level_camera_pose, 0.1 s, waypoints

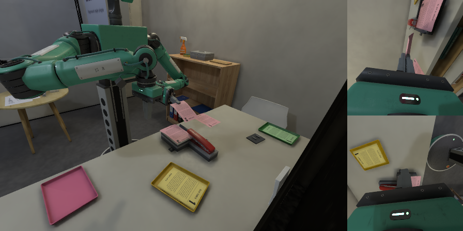R -87 291 517, -1 100 0, -77 -1 64, 0. L 40 384 839, 63 17 -76, -10 99 13, 2. Base. Camera 1361, 2 49 87, 100 -4 0
R478573379499600500423499564000 L510596460563517424490599513002 B500500500

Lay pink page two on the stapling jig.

R478573379499600500424500565000 L491597448564517425489598513000
